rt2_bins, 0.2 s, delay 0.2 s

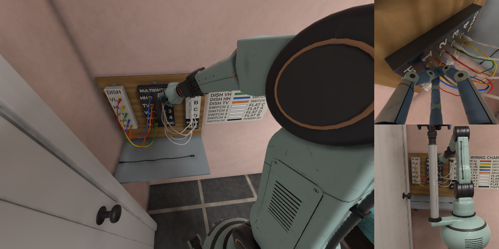R 584 55 1209, 73 36 -58, -64 67 -39, 0, tips 0 -3 143, 9 2 146, -9 2 146. Base. Head -25 43. Camera 47 175 1544, 66 -31 -69, -42 -91 0

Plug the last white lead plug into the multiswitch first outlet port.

0 129 128 128 128 128 128 184 128 128 128 128 128 128 128 128 128 128 128 128 128 128
